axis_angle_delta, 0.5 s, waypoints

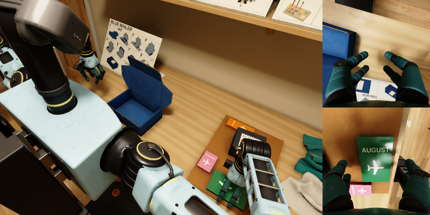R 307 -426 64, 0 0 -100, -100 -6 0, 112, tips 18 -70 129, 19 70 129, -19 70 129, -19 -70 129. L 347 330 160, 0 0 -100, -23 97 0, 34, tips 19 25 131, 19 -25 131, -19 -25 131, -19 25 131. Base. Camera -69 -379 743, 56 40 -72, 59 -80 2

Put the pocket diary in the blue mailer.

right position: -0.1 0.1 -3.6; rotation: -0.28 -0.95 0.14 0.3; thumb: 0.0 0.0 0.0; index: 0.0 0.0 0.0; middle: 0.0 0.0 0.0; ring: 0.0 0.0 -0.1
left position: 0.0 0.0 0.0; gripper: 3.5; middle: 0.0 0.0 0.0
base: 0.0 0.0 0.0
